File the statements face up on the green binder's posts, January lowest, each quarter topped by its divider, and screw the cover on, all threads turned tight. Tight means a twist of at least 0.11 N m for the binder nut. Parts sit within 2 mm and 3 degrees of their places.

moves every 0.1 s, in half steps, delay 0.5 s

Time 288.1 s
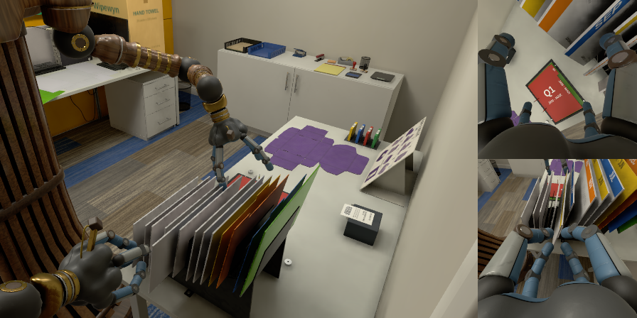C532 R450651384540546579550562439028t500477679i524500679m500524679r476499678e322590318 L511654483541588474447500415195t500609679i610500679m500390679r390500679e453609600

R525510548501502502500t500505500i495500500m500495500r504501500
R524510546t500505500i494500500m500495500r504500500
R523510544t500505500i494500500m500495500r505500500e544502505
R520508539t500505500i494500500m500495500r505500500
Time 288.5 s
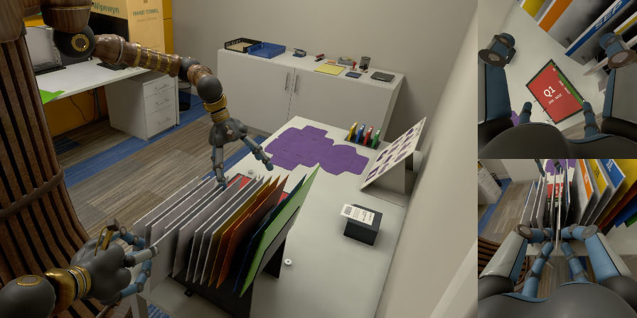C532 R454654390540546579534573440028t500477679i524500679m500524679r476499678e329588317 L512654483541588474447500415195t500609679i610500679m500390679r390500679e453609600

R509502525t500505500i494500499m500495500r505500500
R500500509t500505500i494500499m500494500r505500500
Rt500500499i499500499m500499499r505500500
Rt500499499r505500500 L500498504
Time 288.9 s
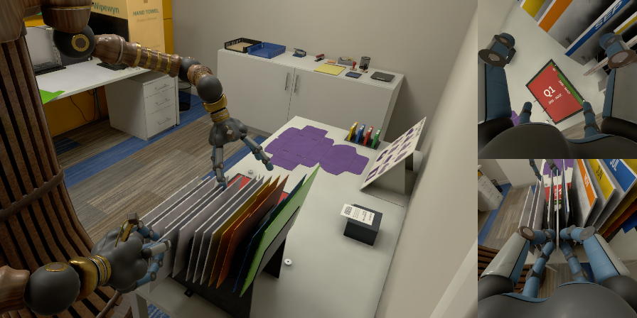C532 R460656399540546579532574441018t500482679i519500679m500519679r479500679e337589318 L512654483541588474447500415195t500609679i610500679m500390679r390500679e453609600

Rt500503498i497499498m499497498r501500499 L514494524e495492512
Rt500512495i484499492m499483492r513501492 L528490549e486484528
Rt500521488i471499482m499471482r525501482 L541484573e477482541
R499496503t500525483i464499474m499464474r533501475 L550482589e469484547
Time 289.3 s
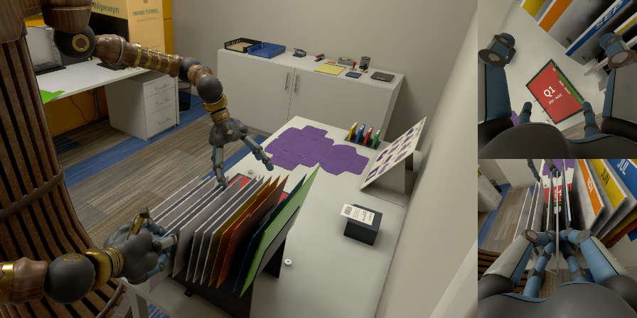C532 R462657404540546579532574441009t500486680i515501680m500515680r485500679e340589319 L512654483541588474447500415195t500609679i610500679m500390679r390500679e453609600

R500486500t500524484m498466475 L553484594500498500500e468484546
R502472499r530501477 L553486594498496501500e470488540
R504448495i467497475 L550492596496490500500e466498538
R510424494 L545502599494484501500e463508532
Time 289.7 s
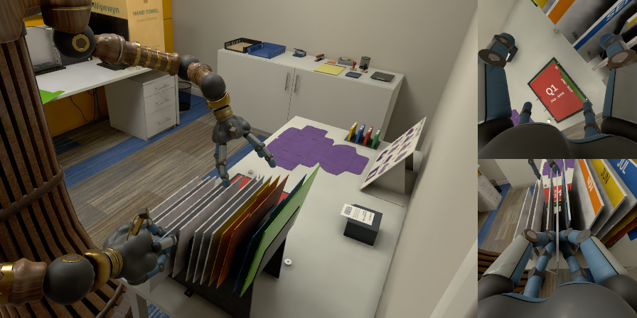C532 R462657403540546579532574441005t500488679i513501679m501513679r488499678e340590319 L516653490541588474447500415195t500610679i610500679m500390679r390500679e450606607

R511404491 L538512600491476500500e456520532
R514396492 L533520599489470501500e456526527
R513392490r529502478 L528526599488468502500e456534520
R513392490 L528528599486466503500e457534517
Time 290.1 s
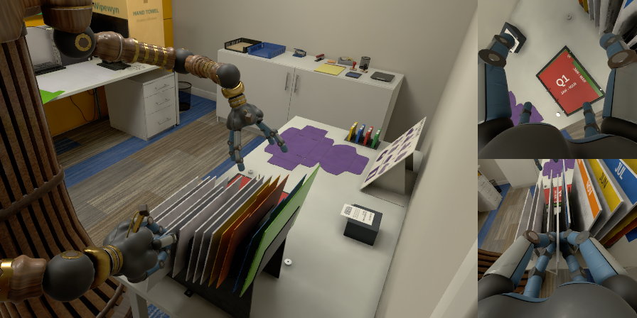C532 R463653403540546579532574441003t500489678i512502678m502512678r490499677e340585318 L528650511541587474449499414195t500610679i610500679m500390679r390500679e442604617

R515394489 L528528599486466503500e461532513
R515394489 L526528598488466502500e465528511
R515394489t501523484i466496474r529503478 L526528598488464502500e470524508
R512394493 L526526595488466502500e476526502
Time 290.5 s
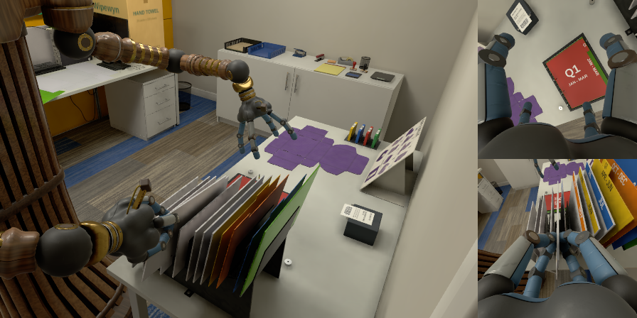C532 R466633401540547579532574440003t500489678i512502678m502511678r490499677e340571317 L537653532544586476466491406195t500610679i610500679m500390679r390500679e431609624

R513394495 L522522579489472501500e484520500
R512398505504504500500 L515518558492478502500
R509420541508512502500 L507508533497488499500
R506446575514520504500e509456511
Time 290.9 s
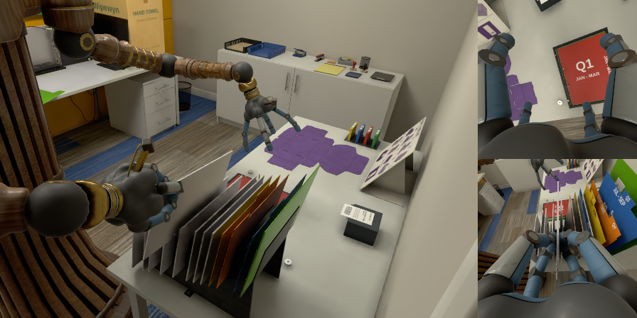C532 R470609399540547579531574440003t500489678i512502678m502511678r490499677e341558318 L544660554548585478491480402195t500610679i610500679m500390679r390500679e422615627

R502474597517522506500t501523484i466495474m497467475r529504478e514458513
R502496605516524507500e524464514
R503514606516526507500e535468517
R501524603516526505500e544468521 L499498498500500500500
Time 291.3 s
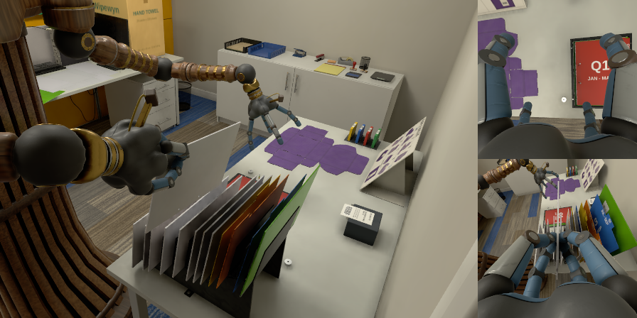C532 R473587400542546578529575440003t500489678i512502678m502511678r490499677e342546320 L549665570550585481511472405195t500610679i610500679m500390679r390500679e419619627

R500534601516526505500
R502540600519526505500t501523484i466494474m496467476r528505479
R501544598519526505500
R501548596519528505500t501523484
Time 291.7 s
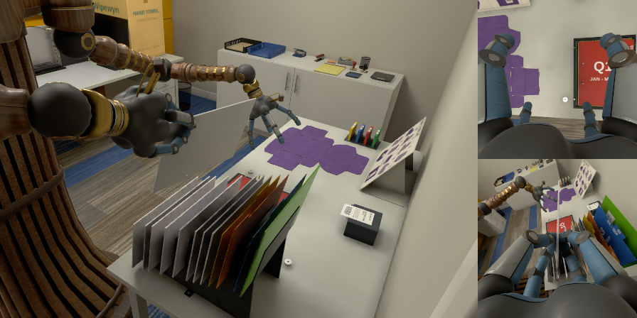C532 R475583421552542575515582444003t500489678i512502678m502511678r490499677e347535324 L549665571551584481511472405195t500610679i610500679m500390679r390500679e419619627

R502552593519528505500t501523484
R501556591519528505500t501523484
R500560590521528504500t501523484e623580547
R502562589522528502500t502523484i466493474e626612552
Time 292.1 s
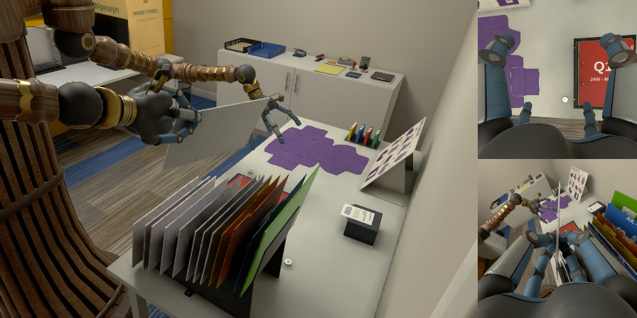C532 R477590444564535568501589454003t500489678i512501678m502511678r490499677e361529330 L549665571550584481511472405195t500610679i610500679m500390679r390500679e419619627

R503566586522528502500t502523484r528506479e622632562
R503568586522528502500t502523484
R503572583523528501500t502523484
R503572579522528499500t502523484
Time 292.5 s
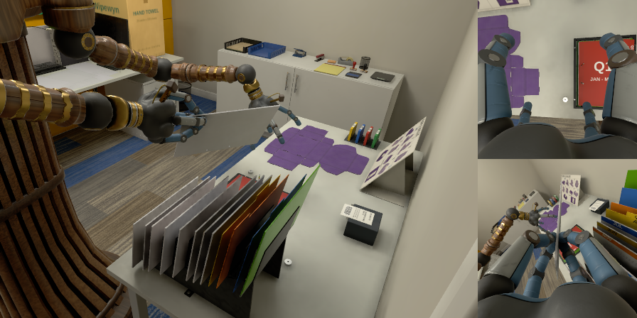C532 R479602464575530559488594468003t500489678i512501678m502511678r490499677e386537340 L549665571550584481511472405195t500610679i610500679m500390679r390500679e419619627

R504576576524528498500t502523484
R504580576524530498500t502524484m495468476e550660617
R505584573525530495500t502524483e535648618
R504586569525528495500t502524483i466492473
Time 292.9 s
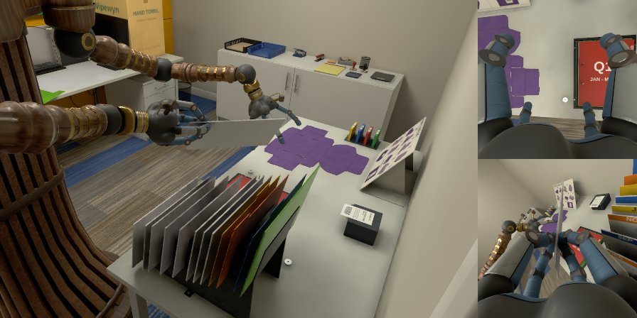C532 R481616482586523547481597487003t500489678i512501678m502511678r490499677e410566355 L549665571550584481511472405195t500610679i610500679m500390679r390500679e419619627

R507590565524528493500t502524483
R508590560526528492500t502524483
R508594555525526491500t502524483
R510598550525526491500t502524483r528507479e474594616
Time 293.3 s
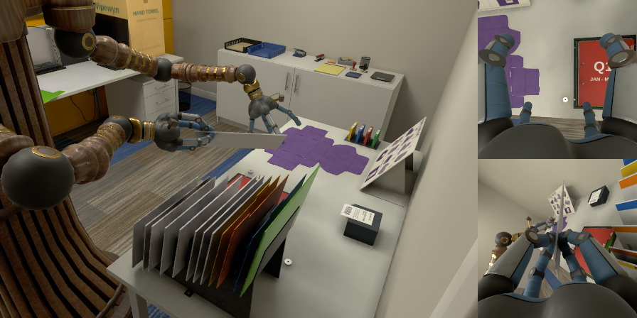C532 R484632498594516531481598508003t500489678i512501678m502511678r490499677e421599379 L549665571550584481511472405195t500610679i610500679m500390679r390500679e419619627

R510600542525526491500t502524483
R511600535522524490500t502524483r528507480
R512604525520520491500t502524483
R513604518517518493500t502524483i465491473m494468476
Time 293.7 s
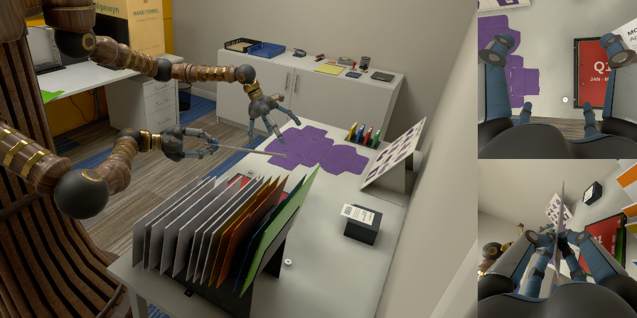C532 R487651511599508513488595529003t500489678i512501678m502511678r490499677e419625404 L549665571550584481511472405195t500610679i610500679m500390679r390500679e419619627

R511588512512514493500t502524483
R507566505509510495500t502524483e475520565
R503536501t502524483
R497512499502500499500t503524483r528508479
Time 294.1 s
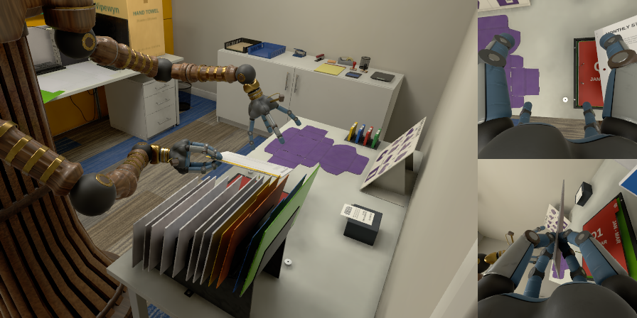C532 R491673520600501494501589546003t500489678i512501678m502511678r490499677e411641427 L549665571550584481511472405195t500610679i610500679m500390679r390500679e419619627

Rt503524483
Rt503524483r528508480
Rt503524483
Rt503524483 L497496499
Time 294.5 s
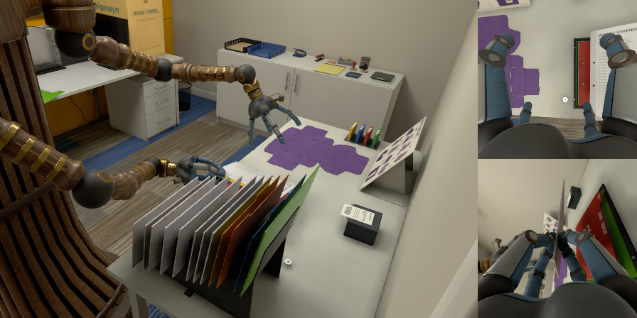C532 R494690522599498484510584553003t500489678i512501678m502511678r489499677e405646440 L549665571550584481511472405195t500610679i610500679m500390679r390500679e419619627

Rt503524483i465490473m493468477
R496496498t503524483 L495494496
Rt503524483
Rt503524483
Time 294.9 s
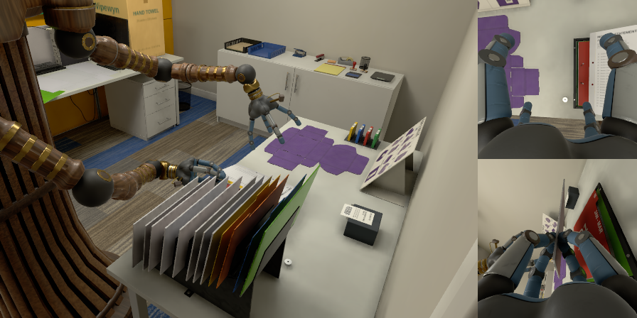C532 R494690522599499485509584553003t500489678i512501678m502511678r490499677e405646440 L549665571550584481511472405195t500610679i610500679m500390679r390500679e419619627

Rt503524483r528509480
Rt503524483
R504502507502500495500t503524483
R515516522503498494500t503524483 L497496499
R519526529504498495500t503524483
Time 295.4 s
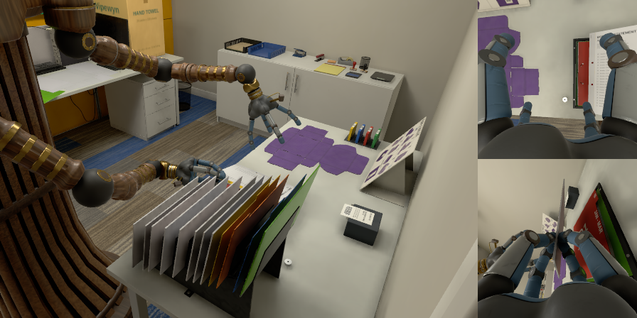C532 R494690521599499485509584553003t500489678i512501678m502511678r489499677e405647440 L549664570550584481511472405195t500610679i610500679m500390679r390500679e419619627

R514528524t503524483i465489473
R507522512t503524483m492468477
R499514503501498497500t503524483
R495506496t503524483
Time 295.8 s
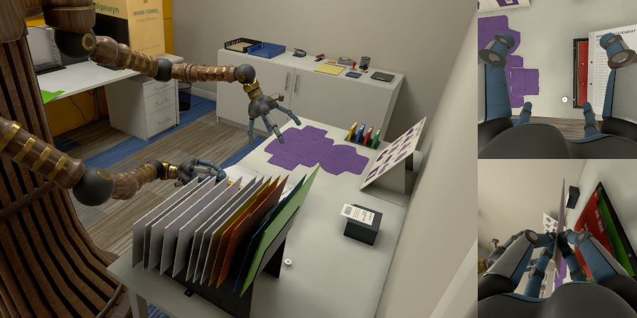C532 R496692524599497485511583554003t500489678i512501678m502511678r489499677e405647444 L549664570550584481511472405195t500610679i610500679m500390679r390500679e419619627

R493502495t503524483
R494504497t504524483
R496510498t504524483
R498518497t504524483r528510480
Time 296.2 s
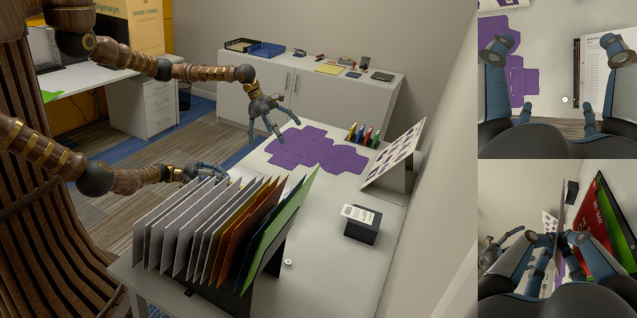C532 R498697527599496485511582555003t500489678i512501678m502511678r489499677e402647451 L549664571550584481511472405195t500610679i610500679m500390679r390500679e419619627

R496526498t504524483
R496524500t504524483
R497510499t504524482i465488472
Rt504525483
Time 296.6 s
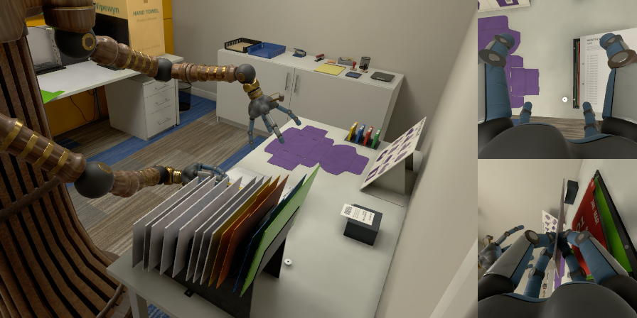C532 R498699527599496486511582556003t500489678i512501678m502511678r489499677e402648451 L549664570550584481511472405195t500610679i610500679m500390679r390500679e419619627

Rt504525483m491469477
Rt504525483
Rt504525483
R497498499500500500500t503520487i469492478m496474483r523505484
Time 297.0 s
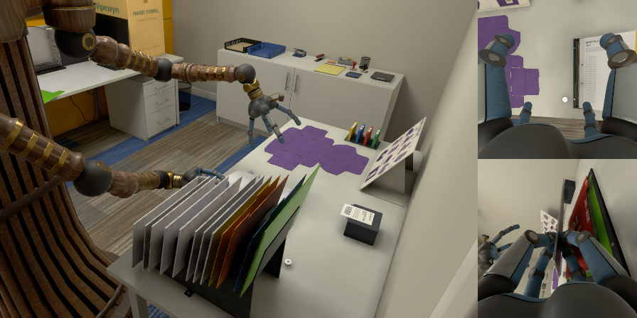C532 R498704527599496486511582556003t500489678i512501678m502511678r490499677e399649455 L549664571550584481511472405195t500610679i610500679m500390679r390500679e419619627

R498498501494500506500t501508495i488496493m497490494r509504495
R499500503489500509500t500499500i501500500m500501500r499500500
R494502506494496517500t500499500m500501500
R485506506504490528500t500499499i501499499m500501499r499501499
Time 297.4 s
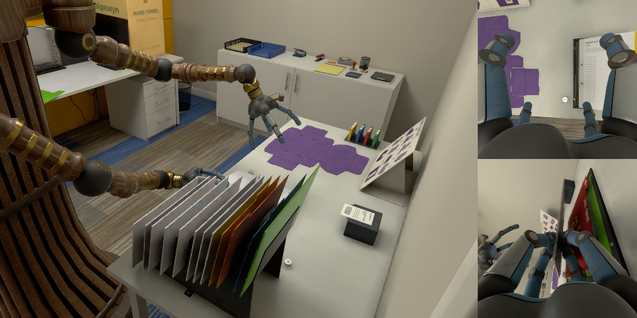C532 R498704527599496486511582556003t500489678i512501678m502511678r489499677e399649454 L549664570550584481511472405195t500610679i610500679m500390679r390500679e419619627

R482506505511488531500t500499499i500499499m500501499r499501499e520494438
R481508506512486533500t500495500i503499499m500504500r495501500
R484508509512486533500t500491500i509499499m499511500r489501500
R483510507513488534500i509498499m498509500r488501501
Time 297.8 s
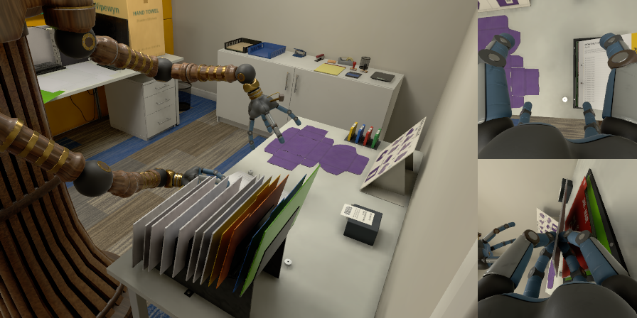C532 R498705528599504487503586552008t500486679i515502679m502514679r487498678e401649451 L549664570550584481511472405195t500610679i610500679m500390679r390500679e419619627

R483510507512488533500t500495500i508498499r494501501
R481508504511488531500i505497500m499502501 L496498498
R463504484507490521500i502498500 L484494484504508500500
R442496462i500498500 L467492466507518501500
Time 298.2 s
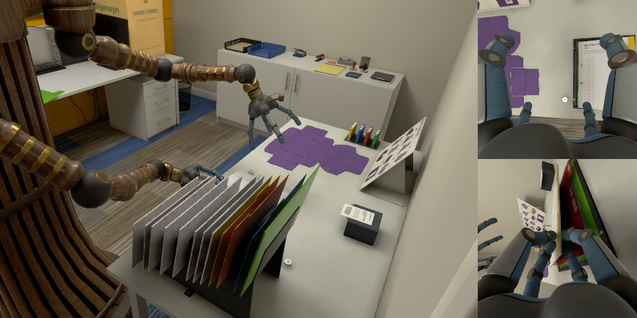C532 R494709530596529498477579557017t500481679i520502679m502518678r482499677e404648437 L549664570550584481511472405195t500610679i610500679m500390679r390500679e419619627

R444468465497494502500i498499500e497500446 L452488451511524499500e494490510
R463434480491490500500i496501500 L441486441512530498500e495484512
R481408490486486499500i496501500 L439486441515534498500e499482510
R486396496483480498500 L439490438513534499500e502482508
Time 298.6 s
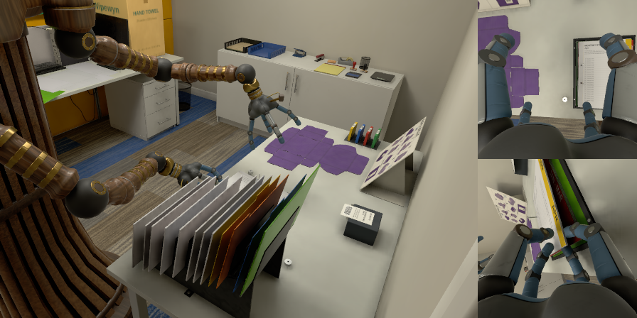C532 R489711530587549509457567560028t500476679i529500679m500524679r476500678e404649426 L548664569550584481508473404195t500610679i610500679m500390679r390500679e419619627

R487390489479476496500 L438490436513534499500
R483390478476472495500 L438486436513534499500
R478394464476470495500 L436486433514534501500e518480499
R473398453478470494500 L434490429514534501500e522476499
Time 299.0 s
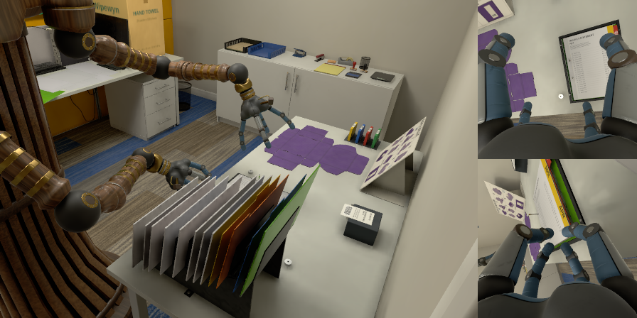C532 R480699525586550513451570553028t500476679i526499679m500524679r476500678e406646415 L536662557547586479487483402195t500610679i610500679m500390679r390500679e417616630

R472408442479470491500 L434498425512530500500e524486493
R468416435479470491500 L435506417509522500500e526500485
R467424429477470492500 L438516415504512500500e529514474
R466430423478470490500 L444522417e528526468
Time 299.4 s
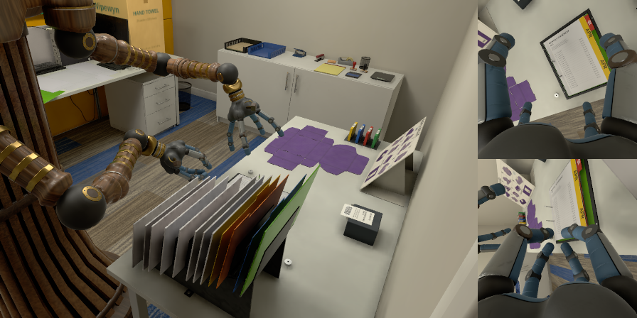C532 R476676522583550522445578530028t500476679i524500678m500524679r476500678e415631402 L523660543542588477462494408195t500610679i610500679m500390679r390500679e418612631

R463438418478470490500 L453518430e524526470
R463444415480470489500 L462510446e522518474
R462452413480468489500 L469504453e521514476
R462456409480468489500 L472500458e523512476
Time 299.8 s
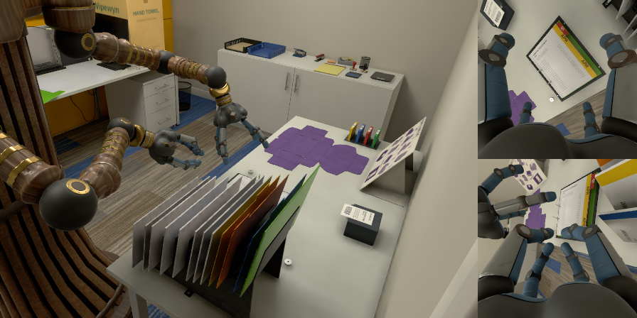C532 R469658508580550533446584504028t500476679i524500678m500524679r476500678e418611382 L509662526539589476447501415195t500610679i610500679m500390679r390500679e423612628

R463462406481470488500 L472498458e524510477
R462468404481470488500 L472496458e525510475
R461472403482468485500 L471496457e525510472
R463478402482468485500 L472498458e524510470
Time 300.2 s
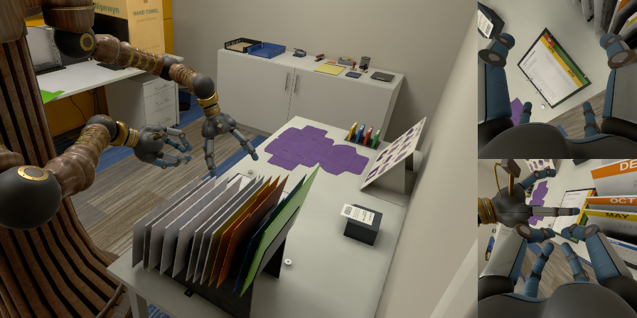C532 R460646491575549544456587479028t500476679i524500678m500524679r476500678e410588358 L501665513539589476447500415195t500610679i610500679m500390679r390500679e428616622

R462484400482468485500 L472498458e524510470
R463488399484468484500 L475498464e524508473
R462492397486468483500 L484500477
R464498396486468483500
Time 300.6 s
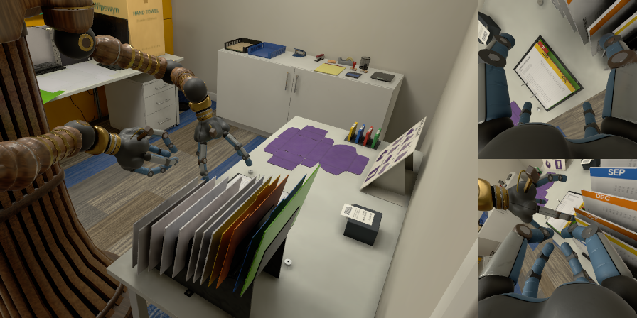C532 R452639471569549554472586458028t500476679i524500678m500524679r476500678e390565337 L495665504539589476447500415195t500609679i610500679m500390679r390500679e433619617

R466506395485468481500 L497498499
R466512395485468481500
R467520392486470480500
R469528393486470480500
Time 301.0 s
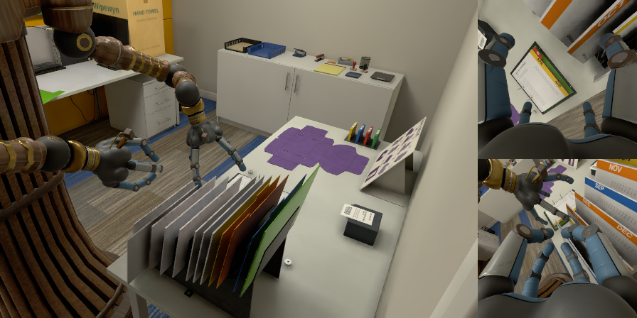C532 R443636449561548563494582444028t500476679i524500678m500524679r476500678e361550324 L490665497539589476447500415195t500609679i610500679m500390679r390500679e437620612

R473538396486470480500e400578494
R475548399487470482500e427580500
R483564409488472484500e452588504
R490576421490476483500e476588507
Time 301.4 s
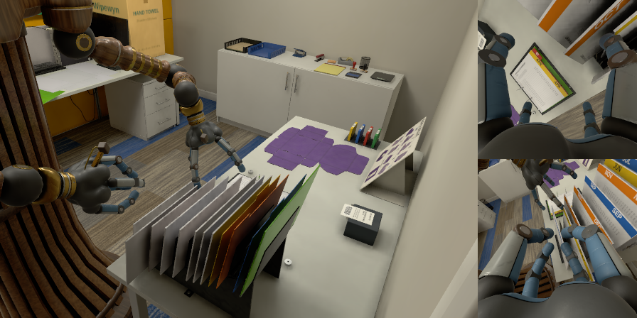C532 R435638428552547571519575437028t500476679i524500678m500524679r476500678e329555317 L490665496538589476447500415195t500609679i610500679m500390679r390500679e437620612

R495574443494486490500
R500562463498496497500
R503538480
hold
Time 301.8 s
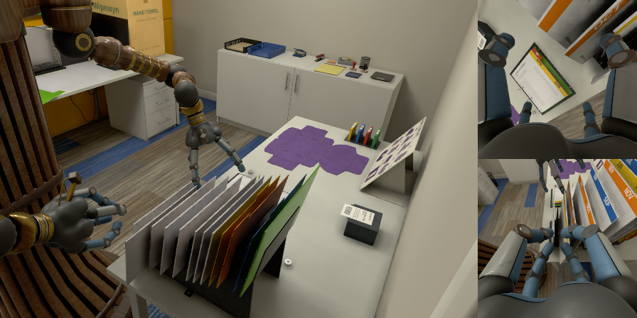C532 R429649406543546578543565437028t500476679i524500678m500524679r476500678e310573317 L490664496539589476447500415195t500609679i610500679m500390679r390500679e437620612

hold
hold
hold
hold
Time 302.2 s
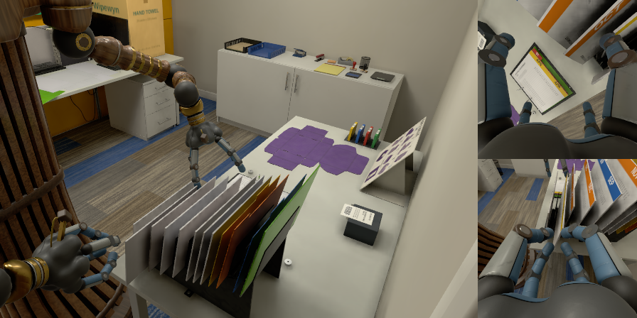C532 R428662397540545580551562440028t500476679i524500678m500524679r476500678e307586318 L490665496538589476447500415195t500609679i610500679m500390679r390500679e437620612

R499500503 L499500503
L499502503
hold
hold
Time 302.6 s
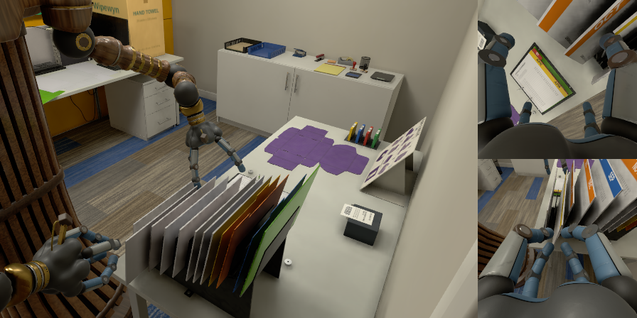C532 R428662397540546579550561439028t500476679i524500678m500524679r476500678e308586318 L490665496538589476447500415195t500609679i610500679m500390679r390500679e437620612

hold
R507502508504504507500
R513506515507508517500
R517510522510512522500
R520510530510514522500
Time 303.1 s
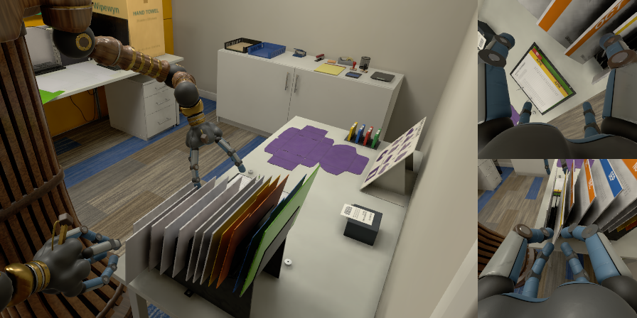C532 R428662397540546579550561439028t500476679i524500678m500524679r476500678e308586318 L490665496538589476447500415195t500609679i610500679m500390679r390500679e436620612

R522510538508510514500
R523510544504504507500t500502500i498500500m500497500r502500500
R524510546t500504500i496500500m500495500r504500500e555504499
R524510546t500504500m500495500
R525510543t500504500i496500500m500494499r504500500
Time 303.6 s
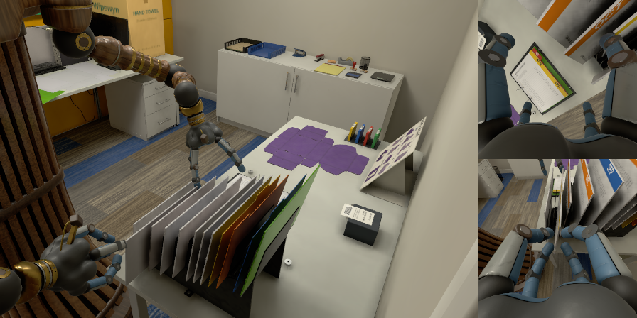C532 R432664401540546579538571440028t500476679i524500678m500524679r476500678e316584317 L490665496538589476447500415195t500609679i610500679m500390679r390500679e436620612

R520510539t500504500i496500500m500494499r504500500
R511504524t500504500i496500500m500495500r504500500
Rt500505500i495500500m500496500r505500500
R497498499t500505500i495500500m499500500r505500500
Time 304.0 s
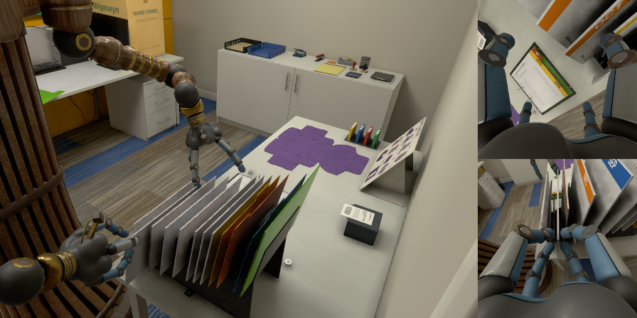C532 R437666410540546580532574441022t500479679i522500679m500521679r479500679e326585317 L490665496538589476447500415195t500609679i610500679m500390679r390500679e436621612

Rt500499500i495500500r505500500 L500498504
Ri500500499r503500500 L512494525
Rt500510494i487500492m500485492r512500492 L528488549
Rt500520489i474500482m500473483r525501482 L543484572e472474544
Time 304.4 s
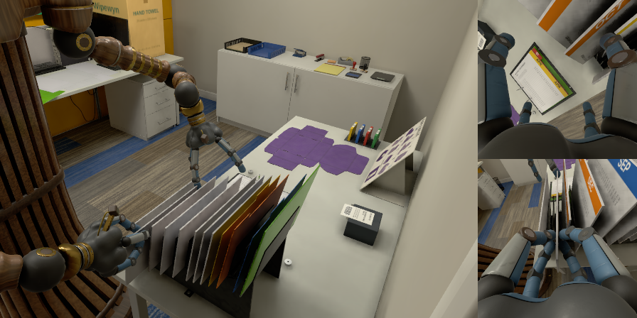C532 R441668417540546580532574441012t500484679i518500679m500515679r483500679e332587317 L491665496538589476447500415195t500609679i610500679m500390679r390500679e436620612

R499496503t500525484i466499475m499465475r533501474 L551482586e466466549
R500486500r531501476 L555482593e462470547
R502472499t500522486r530501477 L557484592498496501500e464476539
R507446496i469498477 L560488590496490500500e468486529
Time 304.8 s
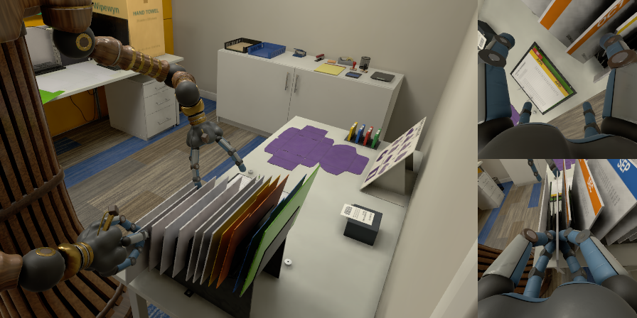C532 R441668417540546579532574441012t500484679i515500679m500516679r486499680e331587317 L492664500538589476447500415195t500610679i610500679m500390679r390500679e433619616

R510422494 L564492588493484499500e471496521
R511404491 L564500585491476500500e475508512
R513394490 L564504581488470500500e480514505
R513392490t500522485i469497477m496468477r529502479 L565506578487466501500e486518499
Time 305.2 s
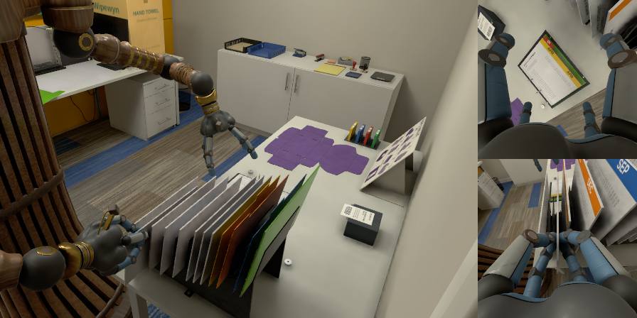C532 R441666417540546579532574441003t500489677i512502677m502512677r490499677e331585317 L504661518538589476447500415195t500610679i610500679m500390679r390500679e425613626

R513392490 L566508575487464501500e492522493
R515392489 L565510574487464501500e497522490
R515392489 L565510574487466501500e501516490
R515392489 L565508574486466499500e506514490
